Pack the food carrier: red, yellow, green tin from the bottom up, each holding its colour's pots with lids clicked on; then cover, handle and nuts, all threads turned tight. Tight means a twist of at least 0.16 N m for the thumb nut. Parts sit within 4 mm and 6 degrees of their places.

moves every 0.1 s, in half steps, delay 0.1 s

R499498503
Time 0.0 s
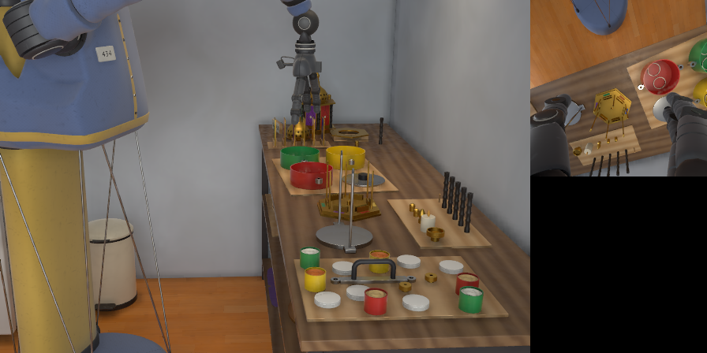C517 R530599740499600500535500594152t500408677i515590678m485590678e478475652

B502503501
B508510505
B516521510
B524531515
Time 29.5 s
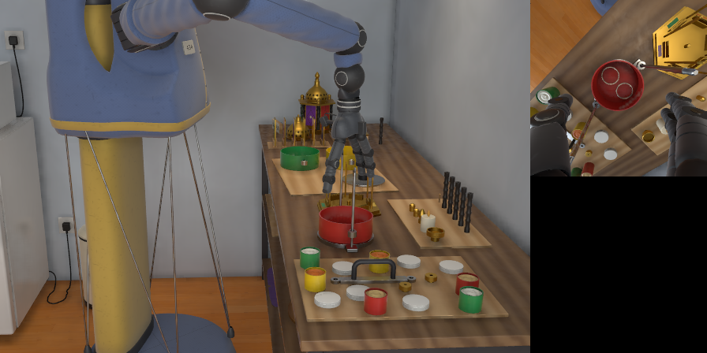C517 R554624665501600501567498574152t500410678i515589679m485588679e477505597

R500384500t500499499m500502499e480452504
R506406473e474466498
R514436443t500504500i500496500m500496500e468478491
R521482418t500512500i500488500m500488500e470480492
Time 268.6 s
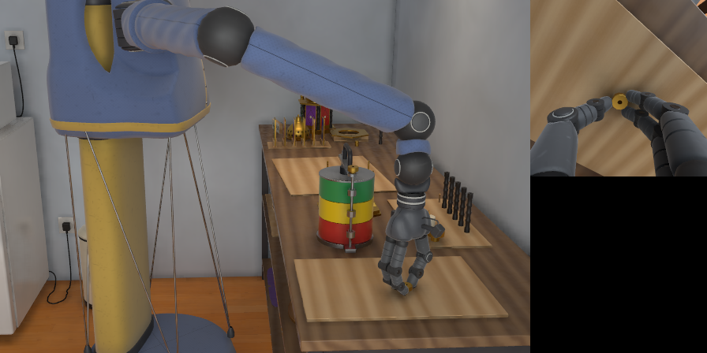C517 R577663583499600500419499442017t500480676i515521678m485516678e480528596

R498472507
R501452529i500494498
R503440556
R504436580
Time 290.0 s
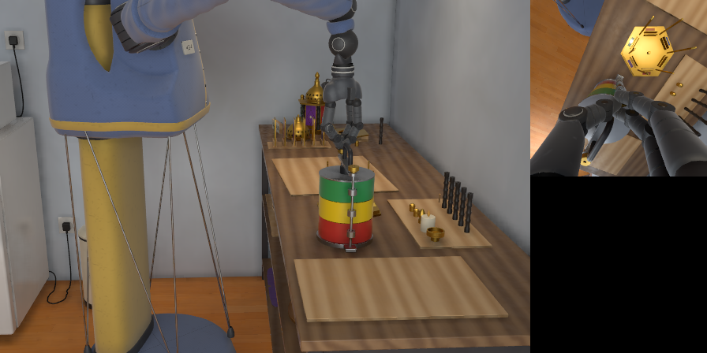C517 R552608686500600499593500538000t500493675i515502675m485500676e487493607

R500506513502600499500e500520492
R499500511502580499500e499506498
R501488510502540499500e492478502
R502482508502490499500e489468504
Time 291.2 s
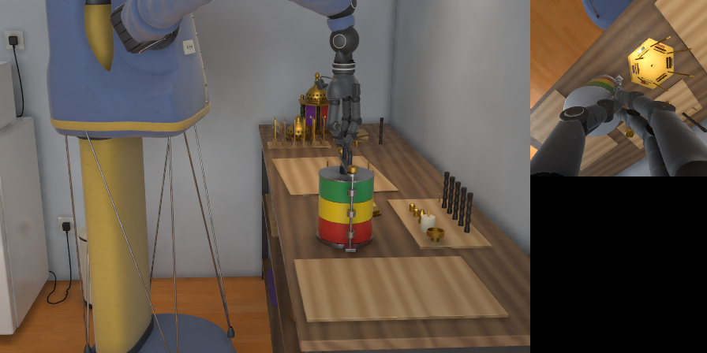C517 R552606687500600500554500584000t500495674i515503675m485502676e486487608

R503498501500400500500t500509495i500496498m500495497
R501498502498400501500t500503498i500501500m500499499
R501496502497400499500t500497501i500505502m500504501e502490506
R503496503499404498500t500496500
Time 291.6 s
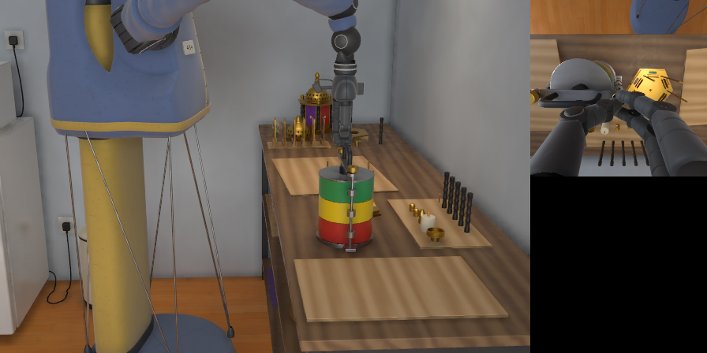C517 R553606686500600500493500600000t500494675i515505676m485504676e486485609

R501496504500408500500
R501498504500406500500t500498500
R501498504498404501500t500502500i500499500m500499500
R500498506498402501500t500512495i500491496m500491496
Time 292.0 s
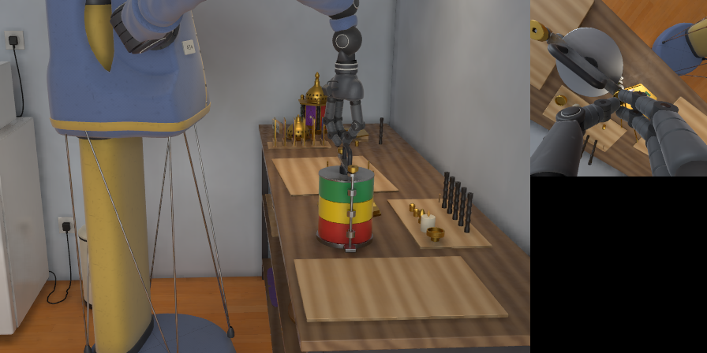C517 R554606687500600501431499572000t500491675i515508678m485506677e486483610

R500498506500400500500t500521489i500483492m500483492
R500496506499400498500t500520489i500484492m500484492e499492503
R498496507499400498500t500513493i500490495m500489495
R498496507500400500500t500506496i500495497m500494497e502488508
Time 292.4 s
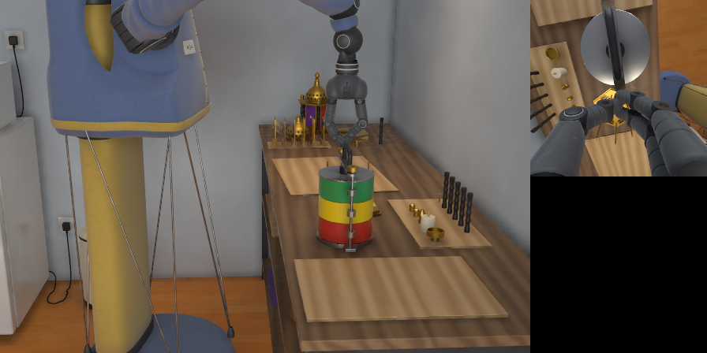C517 R554606687500600500400500509000t500496673i515505676m485504676e487482611

R498498507498400501500t500501499i500500499m500499499
R497498505499400498500t500495501i500504501m500503501e500490508
R495498506500400500500
R495496504500400500500
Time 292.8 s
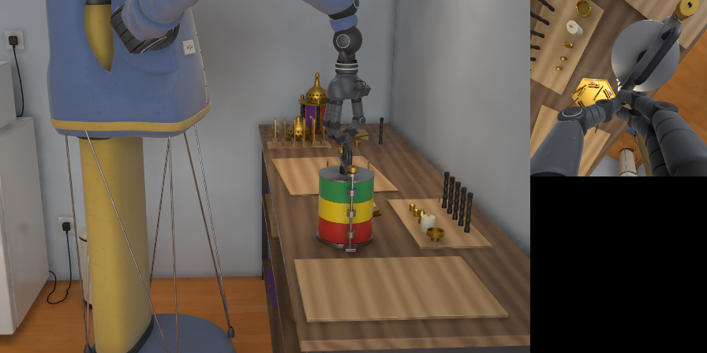C517 R554606688499600500426500433000t500492674i515508677m485506677e488478614

R495496506499400498500t500501500i500499500m500499500e497488505
R495498504499400498500t500512495i500491497m500491496
R495496504498402501500t500522489i500483493m500483492
R495496504498402501500t500520489i500484493m500483492e499488504
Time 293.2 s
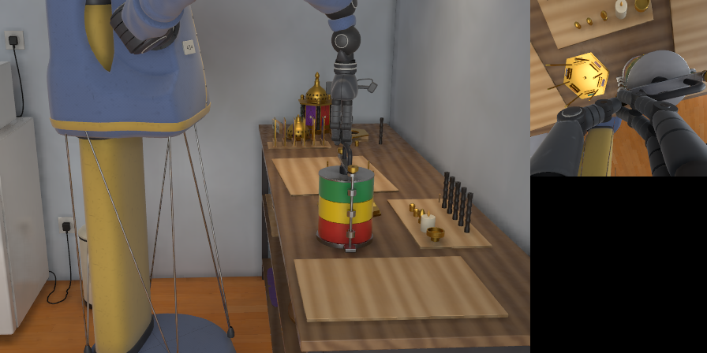C517 R553606688500600500480500402000t500494674i515506676m485505677e487475615

R495498504500400500500t500513493i500490495m500489495
R494498502500400500500t500506496i500495497m500494497e495488504
R494498500500400500500t500501499i500500499m500499499
R496498499500406500500t500495501i500504501m500503501
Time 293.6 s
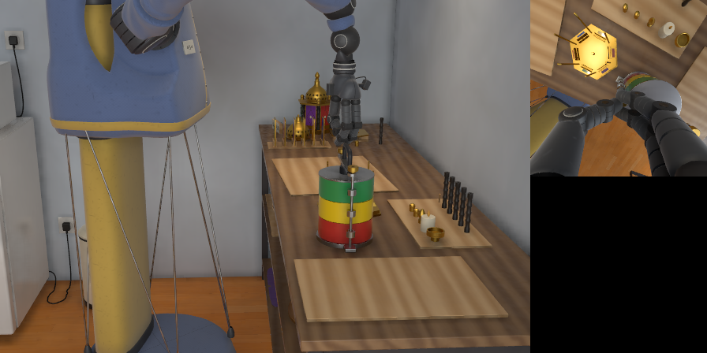C517 R553606688500600500551500414000t500495673i515505676m485504677e487472616

R496508501500436500500e501516491
R499518503e507540483
R499516503t500502500i500499500m500499500e507540483
R496508501500500500500t500510496i500493498m500491498
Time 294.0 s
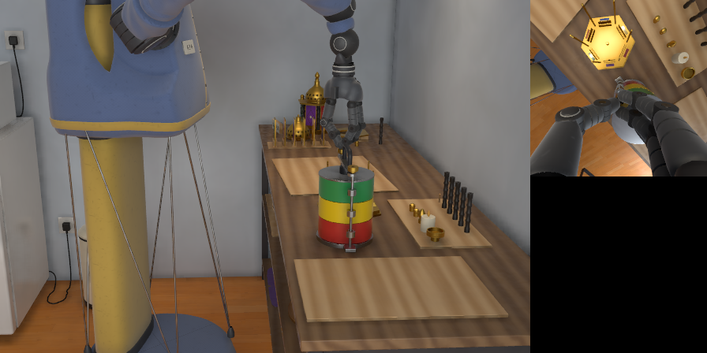C517 R552608688500600500579500438000t500491674i515507676m485505676e487474615

R497508503t500506497i500496499m500495499
Rt500508497i500496499m500494499
R497508503500506500500t500509497i500497499m500494499
R497508503500538500500t500510497i500496499m500493499
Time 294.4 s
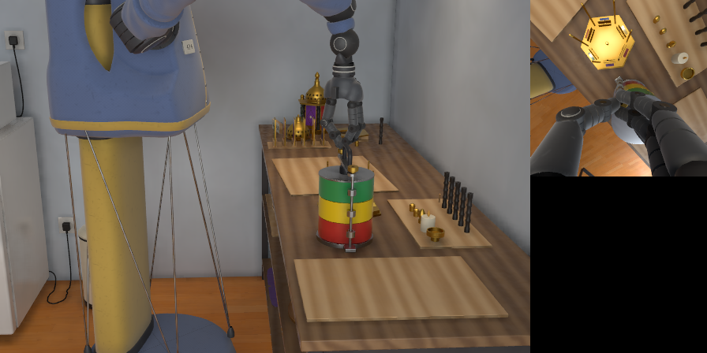C517 R553608688500600500579500438000t500491675i515505676m485504676e488476615

R497508505500576500500t500511496i500495498m500492498
R499508504502596499500t500511495m500491497e501524491
R499508504502600499500t500512495i500494498e501522491
R499508503502602499500t500512494i500494497m500490496e501522491
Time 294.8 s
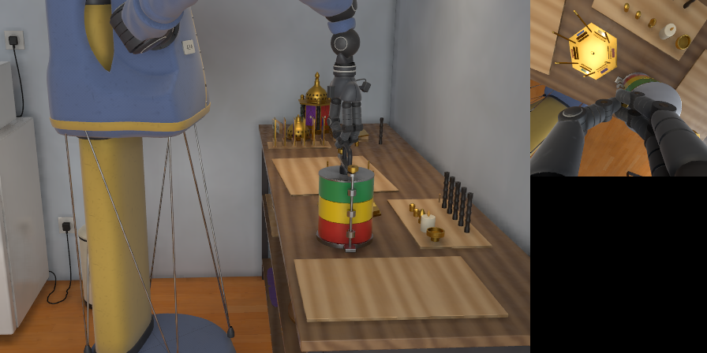C517 R553608688500600499529499404000t500493675i515504676m485504676e488478614

R497508503502604499500t500513494i500493497m500489496e501524489
R497508503502602499500t500514494m500488496e501526489
R497508503500602500500t500514493i500492496e503526489
R497508503500602500500t500515493m500487495e503524491
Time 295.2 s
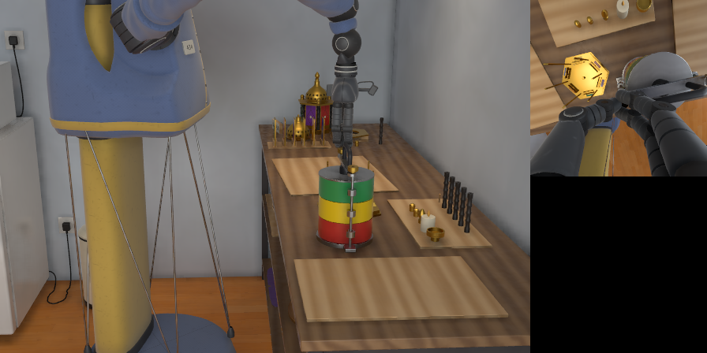C517 R554608688500600500466500406000t500493675i515504676m485504676e488480613

R499508503502602499500t500516492i500491496e499524490
R499508503502602499500i500491495m500486494e499524490
R498508501500602500500t500517491i500490495e501526489
R498508501500602500500m500485494e501524489
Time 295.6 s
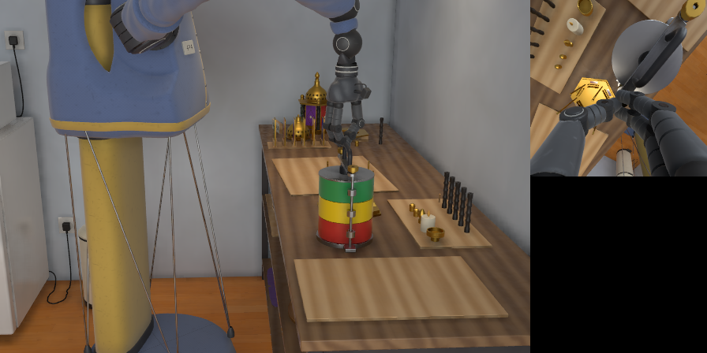C517 R554608688500600500412500453000t500494675i515504676m485503676e488483611

R498508501500602500500t500518490i500489494e499522490
R496508501500602500500t500519490m500485493e499522490
R496508501500602500500t500519489i500488494m500484492e499524490
R496508499500602500500t500520489e500522492
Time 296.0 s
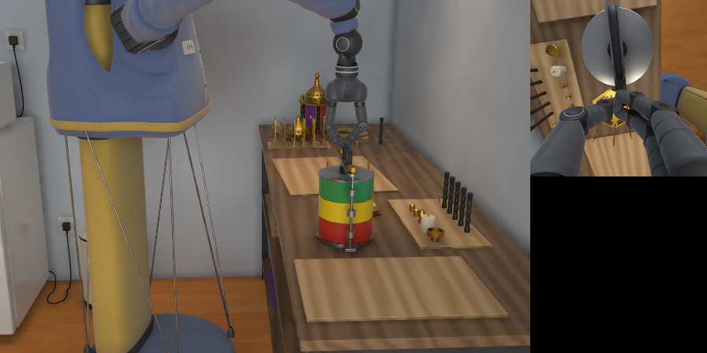C517 R554608687500600500405500532000t500494675i515503676m485503676e488487609

R494508500501602502500t500521488i500487494m500483492e496522489
R494508502503602501500e497522490
R492508502501602502500t500522487i500487493m500482491e500520492
R490508503501602502500t500523487i500486493e500520492
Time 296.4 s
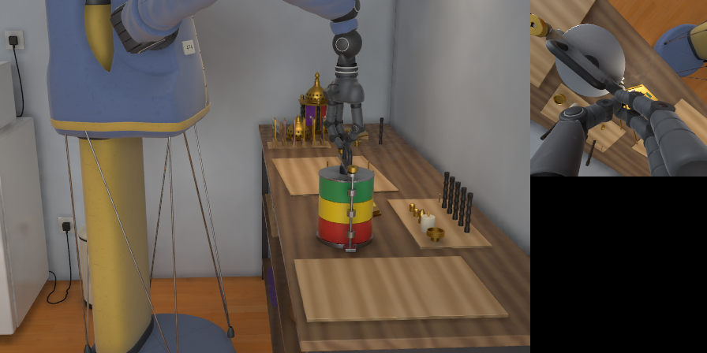C517 R554608686501600500450500587000t500493675i515503676m485503676e487490608

R491508505501602502500t500524486i500486492m500481490e500520492
R492508507501602502500m500482491e500518492
R490508507503600501500e498520492
R490508509503600501500e500522494
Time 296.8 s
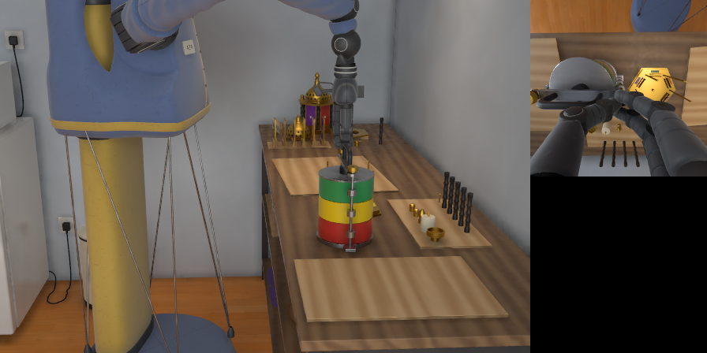C517 R553608685501600500520500598000t500493675i515502675m485501676e487492607

R493508511503598501500e500522492
R493508511503598501500e500520494
R493506513502598499500e500520494
R496506514502598499500e500520492
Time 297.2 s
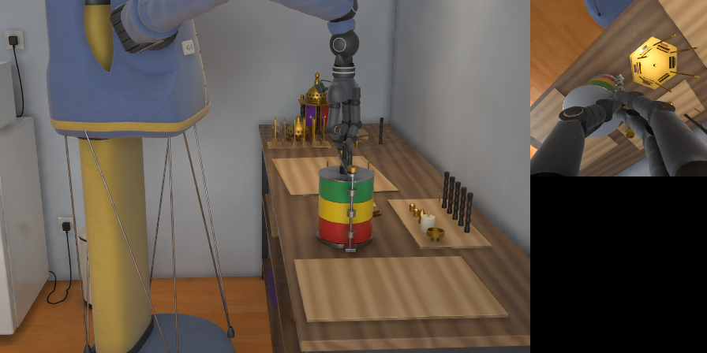C517 R552608686501600499579500561000t500493675i515502675m485501676e487494606

R498506513504596501500e498518492
R498506513504596501500
R500506513502598499500
R501502510501584497500e499508498
